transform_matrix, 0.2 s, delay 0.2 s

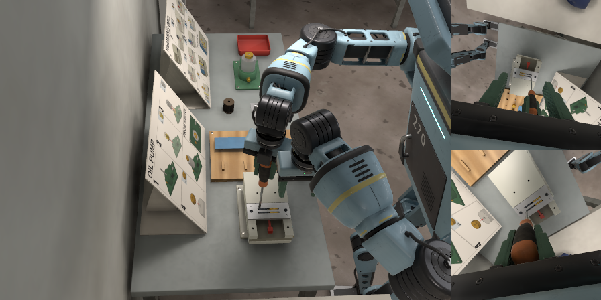R 503 25 239, 1 0 -100, -92 38 -1, 29. L 454 164 346, 0 -9 -100, 100 0 0, 60. Base. Camera 667 791 1193, -5 -66 -75, -100 5 3
right matrix: -0.381 -0.924 0.008 0.503 -0.924 0.381 0.005 0.025 -0.007 -0.005 -1.000 0.239; gripper: 0.029
left matrix: -0.005 1.000 -0.003 0.454 0.995 0.005 -0.095 0.164 -0.095 -0.004 -0.995 0.346; gripper: 0.060
base: 0.000 0.000 0.000

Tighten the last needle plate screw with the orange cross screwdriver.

right matrix: 0.499 -0.866 0.003 0.467 -0.866 -0.499 0.012 0.025 -0.009 -0.009 -1.000 0.240; gripper: 0.000
left matrix: -0.005 1.000 -0.003 0.453 0.996 0.005 -0.095 0.164 -0.095 -0.003 -0.996 0.346
